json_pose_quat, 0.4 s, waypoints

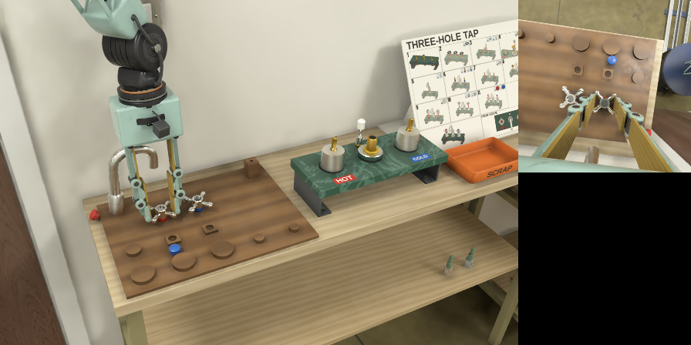R 761 283 40, 0 -10 -99, -100 0 0, 47. Camera 588 -576 720, 35 74 -57, 91 -42 1
{"arm": {"position": [0.761, 0.283, 0.040], "rotation": [0.037, 0.704, -0.708, 0.037], "gripper": 0.047}}

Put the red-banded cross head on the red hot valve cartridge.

{"arm": {"position": [0.888, 0.260, 0.117], "rotation": [0.030, 0.795, -0.604, 0.041], "gripper": 0.028}}
